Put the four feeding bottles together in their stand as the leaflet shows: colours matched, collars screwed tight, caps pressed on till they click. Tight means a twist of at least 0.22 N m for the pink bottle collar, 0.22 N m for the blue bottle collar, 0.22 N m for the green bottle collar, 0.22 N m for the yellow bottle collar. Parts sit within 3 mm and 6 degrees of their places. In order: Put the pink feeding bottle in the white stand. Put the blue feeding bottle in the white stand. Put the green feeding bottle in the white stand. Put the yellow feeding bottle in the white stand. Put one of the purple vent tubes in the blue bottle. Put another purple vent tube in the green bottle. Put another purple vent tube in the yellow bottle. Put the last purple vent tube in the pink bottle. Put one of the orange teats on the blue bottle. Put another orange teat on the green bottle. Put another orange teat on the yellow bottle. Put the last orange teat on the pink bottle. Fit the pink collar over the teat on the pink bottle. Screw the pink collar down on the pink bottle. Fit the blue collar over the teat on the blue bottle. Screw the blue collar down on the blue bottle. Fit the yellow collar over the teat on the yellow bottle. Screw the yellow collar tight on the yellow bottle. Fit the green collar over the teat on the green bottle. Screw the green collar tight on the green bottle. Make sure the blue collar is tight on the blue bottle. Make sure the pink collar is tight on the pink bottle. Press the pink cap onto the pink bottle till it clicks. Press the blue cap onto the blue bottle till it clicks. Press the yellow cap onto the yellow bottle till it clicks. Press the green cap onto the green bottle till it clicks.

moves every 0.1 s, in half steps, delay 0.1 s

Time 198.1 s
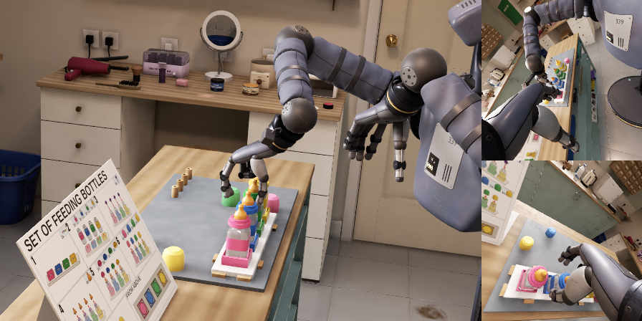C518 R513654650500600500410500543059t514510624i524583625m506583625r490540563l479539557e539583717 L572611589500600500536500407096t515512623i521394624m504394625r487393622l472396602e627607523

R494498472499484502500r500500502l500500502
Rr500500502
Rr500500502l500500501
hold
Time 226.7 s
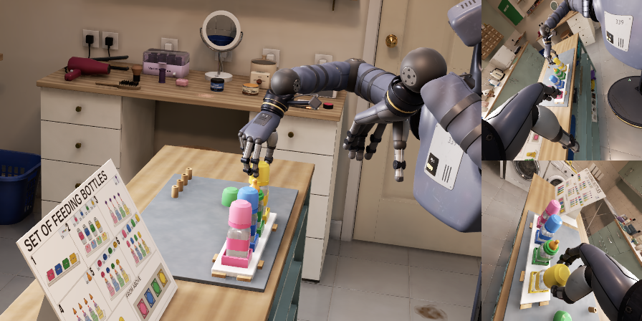C518 R524658708500600500440500420040t514517624i524572625m506572625r490543556l478542551e588614790 L572611589500600500536500407096t515512623i521394624m504394625r487393622l472396602e627607523

R502510501500498500500t500508499i500496499m500496499
Rt500499500i500501500m500501500
R500500500500498500500t500498500i500502500m500502500
R500496500t500500499m500501500
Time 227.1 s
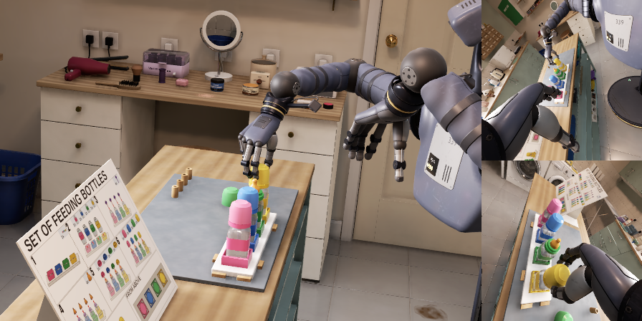C518 R524660708500600500441500420044t514515624i524574625m506573626r490543556l478542551e588614790 L572611589500600500536500407096t515512623i521394624m504394625r487393622l472396602e627607523

R501478498t500499500i500502500m500501500
R500460500500502500500t500494500i500507500m500507500r500499501l500499501
R496452507500504500500t501492500i500510500m500511500r500499502l500500503
R491458518t501495500r500498506l501498505
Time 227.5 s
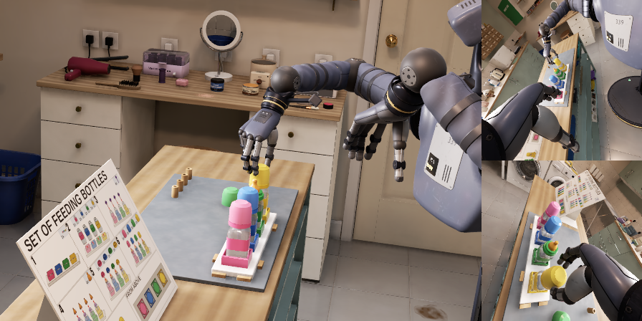C518 R524654709500600500440500420053t514511624i524579625m506579626r490543556l478541552e588613790 L572611589500600500536500407096t515512623i521394624m504394625r487393622l472396602e627607523

R481486540500504500500t501499500r500499504l500499503
R469516561500508500500m501501500r500497504l501498503
R465536572498510499500r500498504l501499503
R462544576500510500500
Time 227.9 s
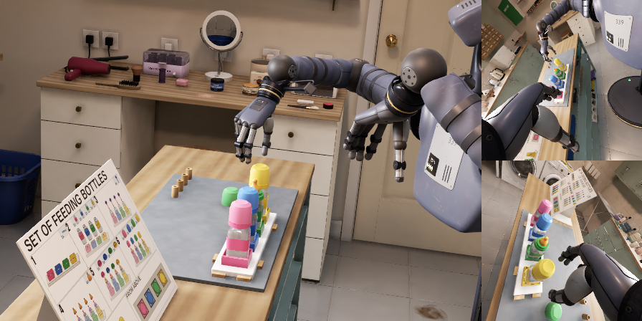C518 R519652719500600500436500423062t515508624i524585625m506585626r490540562l478539557e592615791 L572611589500600500536500407096t515512623i521394624m504394625r487393622l472396602e627607523

R462550576500510500500e518516505 Le498500499
R466554571500508500500r500501501l500500501e513514502
R472566558502506501500r500501501l500500501e507508500
R480576542502506501500r500501501
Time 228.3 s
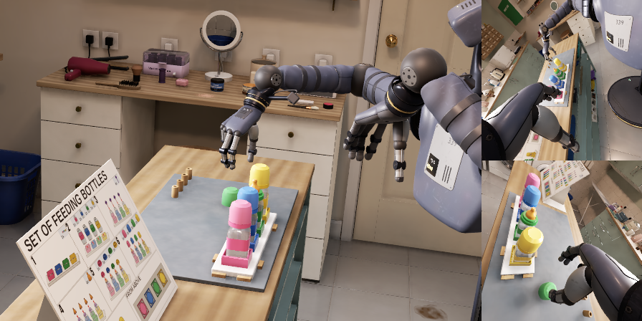C518 R511664735500600499431500427062t515508624i524585625m507585626r490540565l479539559e595617792 L572611589500600500536500407096t515512623i521394624m504394625r487393622l472396602e627607523

R489566524
R497550508
R500526500
hold
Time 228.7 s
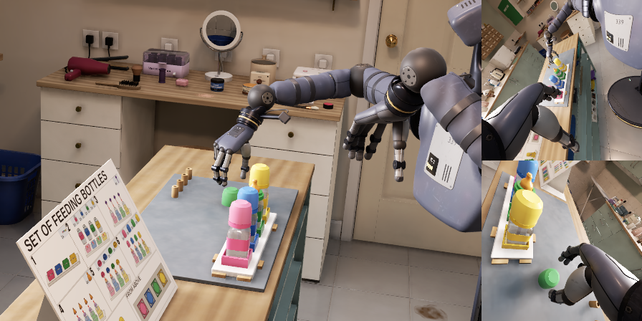C518 R509677739500600500430500429062t515508624i524585625m507585626r490540566l479539559e595617791 L572611589500600500536500407096t515512623i521394624m504394625r487393622l472396602e627607523

hold
R500498500
hold
hold
R500498500
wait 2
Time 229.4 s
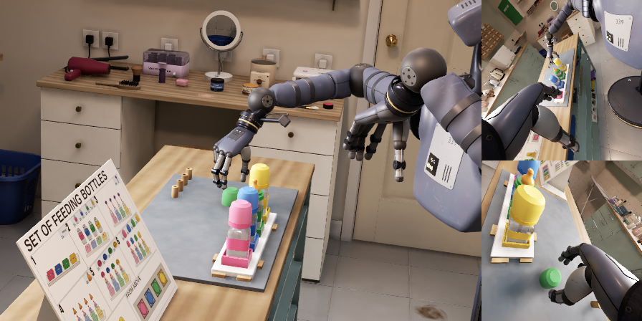C518 R509677739500600500430500429062t515508624i524585625m507585626r490540566l479539559e595617791 L572611589500600500536500407096t515512623i521394624m504394625r487393622l472396602e627607523

hold
R500520500t500506500i500495500m500495500
R500540500
R500546500t500505500i500495500m500495500
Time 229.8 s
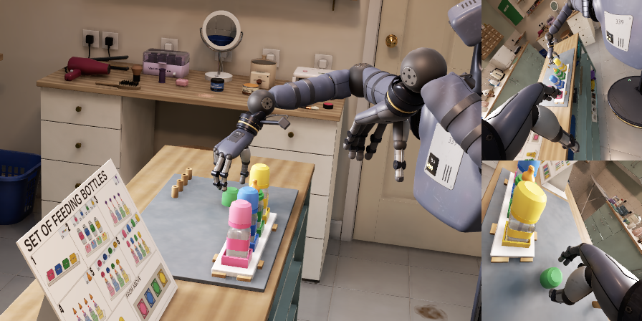C518 R509682739500600500430500429054t515512624i524581625m507581626r490540566l479539559e594617791 L572611589500600500536500407096t515512623i521394624m504394625r487393622l472396602e627607523

R499542502t500504500i500495500m500494500
R500524500t500504500i500495500m500494500
Rt500504500i500495500m500494500
Rt500499500i500495500m500494500
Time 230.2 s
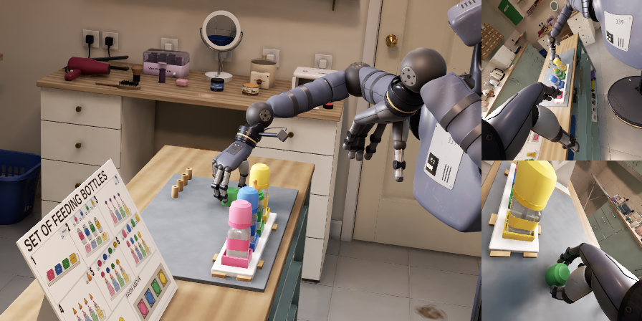C518 R509687739500600500430500429044t515516624i524575626m507575626r490540566l479539559e592616791 L572611589500600500536500407096t515512623i521394624m504394625r487393622l472396602e627607523

R500500500t500501500i500499500m500498499
Rt501512499i499496499m500495498r500500499l500500499
Rt501524496i499492498m499492497r500500497l501500497
Rt502530493i499487497m499487496
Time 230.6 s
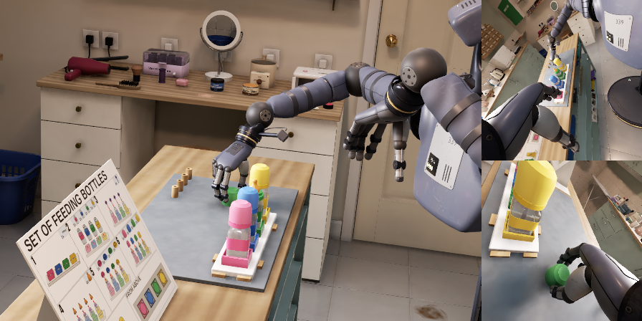C518 R509687739500600500430500429041t515517624i524574625m506573625r490540564l479539558e592616791 L572611589500600500536500407096t515512623i521394624m504394625r487393622l472396602e627607523

Ri499486497r500500497l501501497
R500488500t502529492i498484496m500485495r500500497
R502464501l500500498
R500436500r500500497l500500498
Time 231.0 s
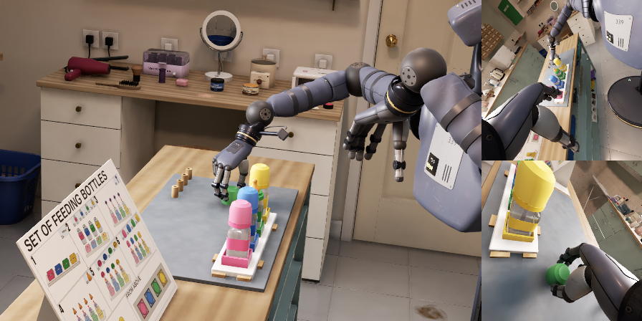C518 R509684739500600500430500429039t515519624i524573625m506573625r490540561l479540555e593617791 L572611589500600500536500407096t515512623i521394624m504394625r487393622l472396602e627607523

R501412498
R502402494r500501497l500501498
R503400485
R507408467
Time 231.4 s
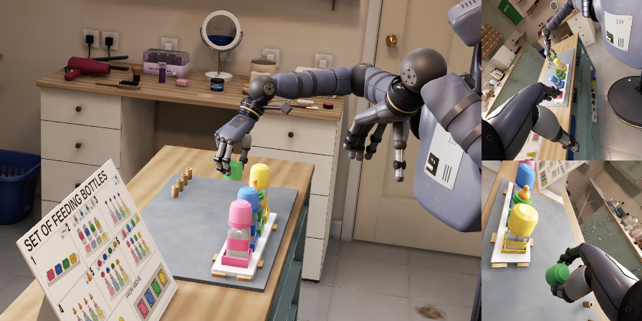C518 R509663738499600500430500429039t515519624i524573625m506573625r490541558l479540553e595617792 L572611589500600500536500407096t515512623i521394624m504394625r487393622l472396602e627607523

R512422441r499501499l500501499
R517440423500498500500
R520454411500496500500
R521464406r500501499l500501499
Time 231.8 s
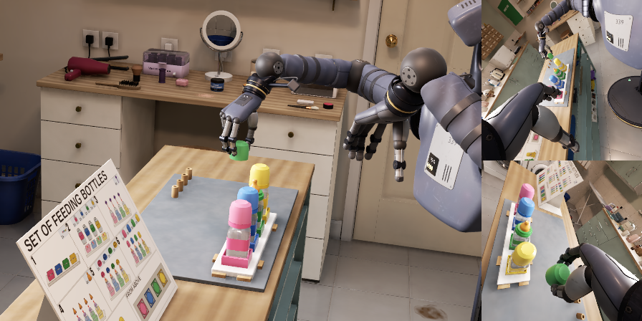C518 R513649722499600500431500428039t515519624i524573625m506573625r490542557l478541552e589613790 L572611589500600500536500407096t515512623i521394624m504394625r487393622l472396602e627607523

R522468404498498499500
R521468402498496499500
R521468402e443458470
R520482411500498500500
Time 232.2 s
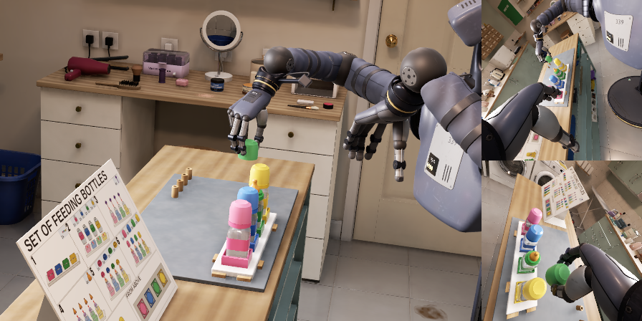C518 R517642700500600500433500426039t515519624i524573625m506573625r490542556l478542551e577606784 L572611589500600500536500407096t515512623i521394624m504394625r487393622l472396602e627607523

R518502426500498500500
R513524447
R507538471
R504536491
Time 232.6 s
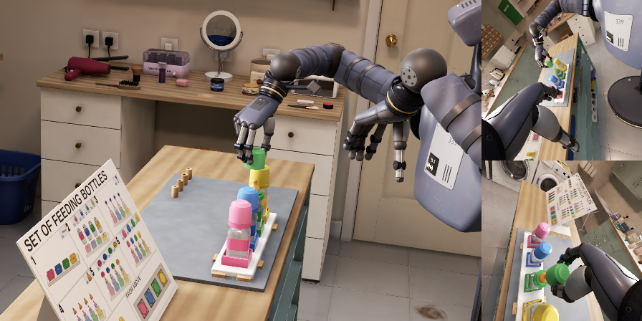C518 R520646688500600500433500426039t515519624i524573625m506573625r490542556l478542551e569603779 L572611589500600500536500407096t515512623i521394624m504394625r487393622l472396602e627607523

R501516498
hold
hold
R500500500
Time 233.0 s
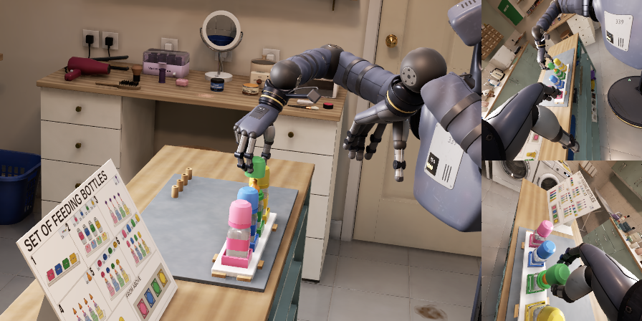C518 R520648688500600500433500426039t515519624i524573625m506573625r490542556l478542551e569603779 L572611589500600500536500407096t515512623i521394624m504394625r487393622l472396602e627607523

hold
hold
R500502500
hold
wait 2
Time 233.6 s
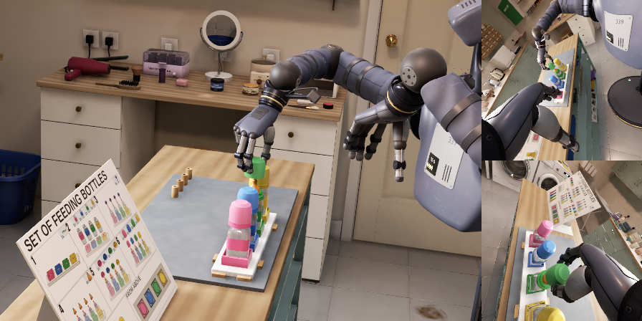C518 R520649688500600500433500426039t515519624i524573625m506573625r490542556l478542551e569603779 L572611589500600500536500407096t515512623i521394624m504394625r487393622l472396602e627607523

R502520501
R503540499
R503548499
R500546500
